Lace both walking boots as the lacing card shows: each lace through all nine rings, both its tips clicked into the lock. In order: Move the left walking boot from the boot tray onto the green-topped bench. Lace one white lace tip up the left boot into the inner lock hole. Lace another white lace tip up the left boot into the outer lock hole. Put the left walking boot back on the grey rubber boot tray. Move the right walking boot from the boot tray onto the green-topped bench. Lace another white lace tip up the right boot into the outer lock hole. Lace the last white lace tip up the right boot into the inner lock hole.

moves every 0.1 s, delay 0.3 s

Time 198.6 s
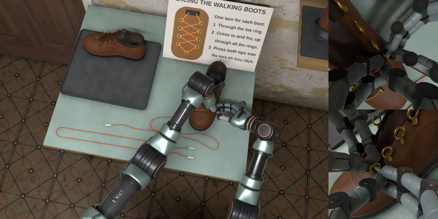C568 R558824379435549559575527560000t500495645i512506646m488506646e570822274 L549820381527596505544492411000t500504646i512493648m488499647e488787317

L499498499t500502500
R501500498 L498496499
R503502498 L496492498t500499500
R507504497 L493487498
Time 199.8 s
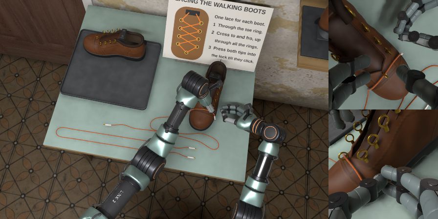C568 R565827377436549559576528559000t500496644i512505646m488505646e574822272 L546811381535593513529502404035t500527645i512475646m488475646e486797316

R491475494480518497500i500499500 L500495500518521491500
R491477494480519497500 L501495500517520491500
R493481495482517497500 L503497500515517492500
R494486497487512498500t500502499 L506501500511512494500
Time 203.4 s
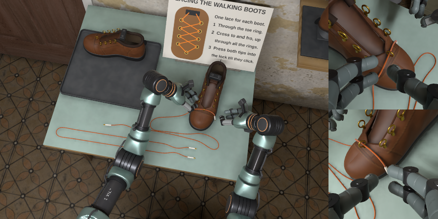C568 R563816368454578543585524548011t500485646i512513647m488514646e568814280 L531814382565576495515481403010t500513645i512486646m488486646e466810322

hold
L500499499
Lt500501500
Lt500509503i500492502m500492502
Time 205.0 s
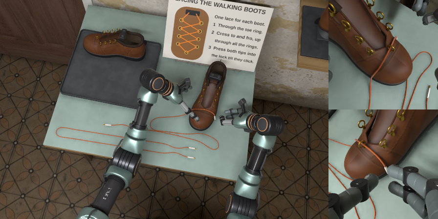C568 R563816368454578543585524547011t500485646i512513647m488514646e568814280 L530814382564576494516478404126t500575645i512426647m488427646e466810322

Rt500467495i500536494m500536494
Rt500481494m500520495
hold
Ri500503499
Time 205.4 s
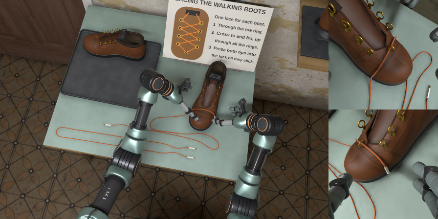C568 R563816368454578543585524547107t500437650i512561651m488560650e568814280 L530814382564576494516478404126t500575645i512426647m488426646e466810322

Rt500504500i500496500m500496500 Lt500495500i500504500m500505500
Rt500513500i500488500m500488500 Lt500487500i500512500m500513500
Rt500513500m500488500 L500500498500499500500t500488500m500512500
Rt500510499i500490499m500490499 L501500498500497501500t500490500i500510500m500511500
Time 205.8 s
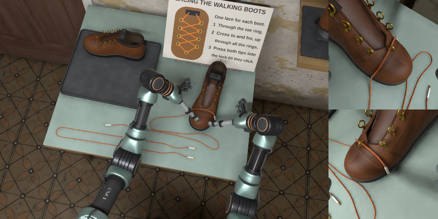C568 R563816368454578543585524547126t500425645i512573647m488573647e568814280 L530814382564576494516478404126t500575645i512427647m488426646e466810322

Rt500507500i500489500m500489500 L501500498500496501500t500493500i500511500m500512500
Rt500505500i500489500m500489500 L501500498500496501500t500495500i500511500m500512500
Rt500505500i500488500m500488500 L501501497500497501500t500495500i500511500m500511500
Rt500506500i500488497m500489497 L501501497500497501500t500494500i500511499m500512496
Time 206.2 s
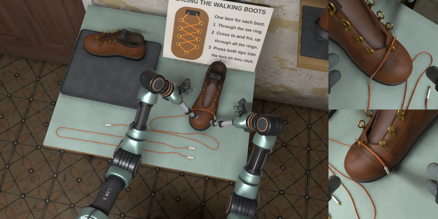C568 R563816368454578543585524547105t500438645i512560647m488560647e568814280 L530814382564576495518478404106t500562646i512439647m488439647e466810322

Rt500508500i500488493m500488493 L501501497500496501500t500492500i500511495m500512492
Rt500509500i500487486m500487486 L502500497500496501500t500492500i500512490m500513486
Rt500509498i500488487m500488487 L502500498500496502500t500491498i500512485m500512488
Rt500509494i500490491m500490491 L502500498500496502500t500491494i500510488m500510492
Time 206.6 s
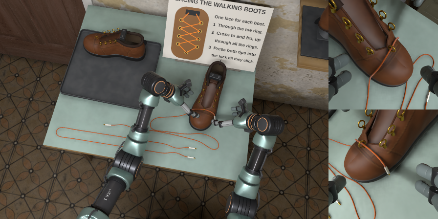C568 R563816368454578543585524547084t500445646i512546646m488546646e568814280 L531815381563577498523479405085t500555646i512452647m488454646e467812321

Rt500509490i500490496m500490496 L501501497500496501500t500491491i500510494m500510497
Rt500511487i500490499m500490499 L501501497500496501500t500490488i500510498m500510499
Rt500511490i500488500m500488500 L501501498501496501500t500489489i500512499m500513499
Rt500509494i500488500m500488500 L502500498501496501500t500491493i500512500m500511500
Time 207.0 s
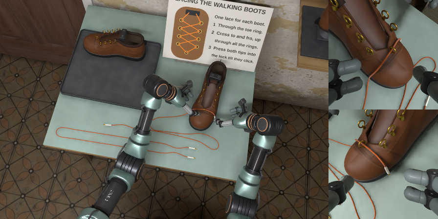C568 R563816368454578543585524547056t500457643i512530632m488530632e568814280 L532815381562579502529479407057t500544644i512469633m488470632e469813319

Rt500507498i500495500m500495500 L502501497500496501500t500493497i500507500m500505500
Rt500505499i500495500m500495500 L501501497500496502500t500494499i500505500m500504500
Rt500505500 L501501497500497502500t500495500i500504500
Rt500512500i500498500 L502500497500497501500t500490500
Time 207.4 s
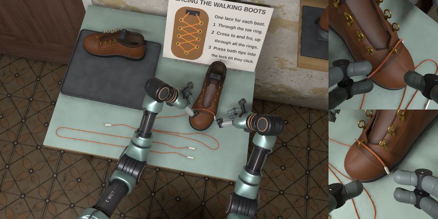C568 R563816368454578543585524547030t500470630i512517631m488517631e568814280 L532816380560580506535480408031t500531630i512481631m488484631e470815317

Rt500504499i500499499m500498499 L501500498500496501500t500497500i500501500
Rt500504498i500497498m500497498 L501500498500496501500t500496499i500503499m500503499
Rt500505500i500499500m500500499 L501501498500496501500t500495500i500501500m500501500
Ri500501501m500501501 L502501498500497501500t500494500m500499500
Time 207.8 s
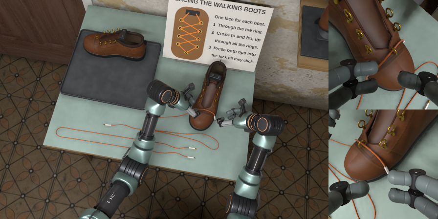C568 R563816368454578543585524547018t500478630i512513631m488513631e568814280 L533817379558581509540481410019t500523630i512487631m488487631e472816316

Rt500500501i500501501m500501501 L502501498500497502500t500494500i500499500m500499500
Rt500501499i500499499m500499500 L501501498t500499499i500501499m500501499
Rt500502500i500501500m500501500 L501502499t500498500i500499500m500499500
Ri500501500 L501502499499500501500m500500501
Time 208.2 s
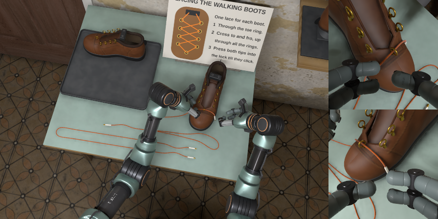C568 R563816368454578543585524547010t500485629i512512630m488512630e568814280 L533818379556582512545481413012t500517629i512488631m488488630e474817314

Rm500501500 L501502499499500502500m500499501
L501502499499501502500
L502503499
L502502500500500501500
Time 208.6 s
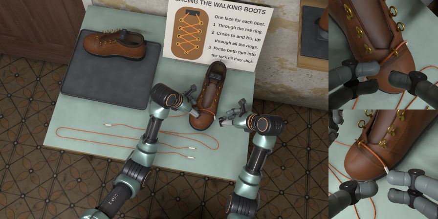C568 R563816368454578543585524547009t500486629i512512630m488513631e568814280 L534819379554583512547482414009t500514629i512488630m488488631e475817313

L501502500499500502500
L501502499499500502500
L501502499499500502500
L501502499
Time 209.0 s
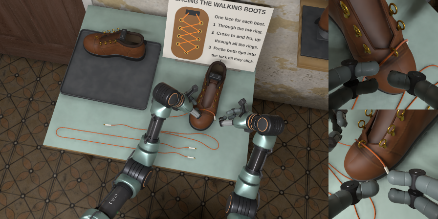C568 R563816368454578543585524547009t500487630i512513630m488513630e568814280 L535820379553584511547482413009t500513629i512487630m488487631e476816313

L501502499500501501500
L501503499499501502500
L501502500
L501501500
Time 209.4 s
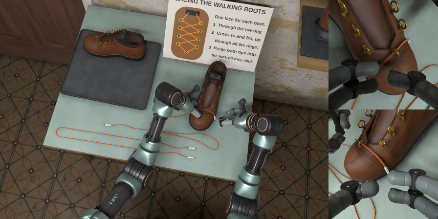C568 R563816368454578543585524547009t500487630i512513630m488513630e568814280 L535822379550586510547482414009t500513629i512487630m488487631e477815313

L501501499500500501500
hold
L500499499
hold
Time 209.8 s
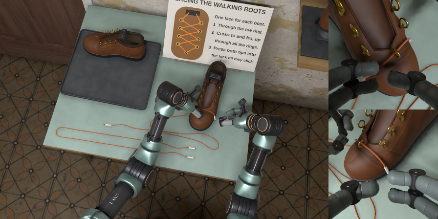C568 R563816368454578543585524547009t500487630i512513630m488513630e568814280 L536823379549587509547482413009t500513629i512487630m488487631e477814314

hold
L500501499499500502500
L501503499498501503500
L503506500497501504500
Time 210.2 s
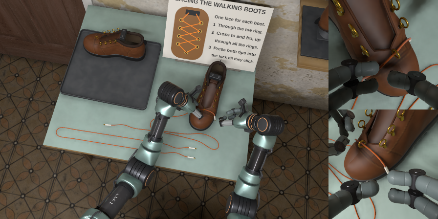C568 R563816368454578543585524547009t500487630i512513630m488513630e568814280 L536823379548587509547483413009t500513629i512487630m488487631e477814314

L504508500497501504500
L503507499
L502504499500500501500
L501502499
